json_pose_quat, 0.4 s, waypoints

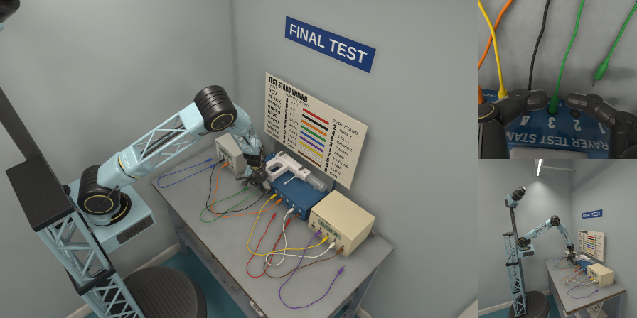R 726 -104 49, 12 1 -99, -10 100 0, 21, tips 0 -24 158, 30 124 157, 0 21 160, -30 125 157. Camera -34 -911 1326, 45 56 -69, 76 -65 -4
{"arm": {"position": [0.726, -0.104, 0.049], "rotation": [0.059, -0.049, 0.997, 0.003], "gripper": 0.021, "thumb": [0.000, -0.024, 0.158], "index": [0.030, 0.124, 0.157], "middle": [0.000, 0.021, 0.160], "ring": [-0.030, 0.125, 0.157]}}

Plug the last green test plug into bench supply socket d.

{"arm": {"position": [0.714, -0.087, 0.162], "rotation": [0.049, -0.034, 0.998, 0.001], "thumb": [0.000, -0.023, 0.159], "ring": [-0.030, 0.125, 0.156]}}
